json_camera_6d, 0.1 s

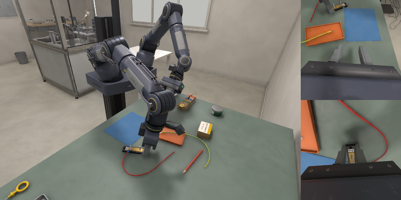R -15 190 604, -22 82 53, -14 51 -85, 24. L 57 6 772, -52 85 -12, -73 -36 58, 42. Camera 489, 2 -86 -51
{"right": {"position": [-0.015, 0.190, 0.604], "rotation": [0.965, 0.262, -0.003, -0.141, 0.510, -0.848], "gripper": 0.024}, "left": {"position": [0.057, 0.006, 0.772], "rotation": [-0.444, -0.388, -0.808, -0.733, -0.361, 0.576], "gripper": 0.042}}

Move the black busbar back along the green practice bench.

{"right": {"position": [-0.015, 0.191, 0.603], "rotation": [0.964, 0.266, -0.009, -0.149, 0.511, -0.847], "gripper": 0.042}, "left": {"position": [0.057, 0.006, 0.772], "rotation": [-0.444, -0.388, -0.808, -0.733, -0.361, 0.577], "gripper": 0.042}}
